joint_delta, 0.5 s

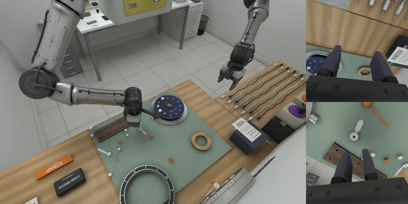R joints 27 48 -71 112 42 -78 11, 339 -226 86, 0 1 -100, 78 -62 -1, 23. L joints 73 49 -105 107 70 -68 -22, 450 247 191, 0 0 -100, 100 9 0, 60. Torso joints 568. Base. Camera 736 -409 756, -52 37 -77, 56 83 2

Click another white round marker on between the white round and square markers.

R485534525453523549501500
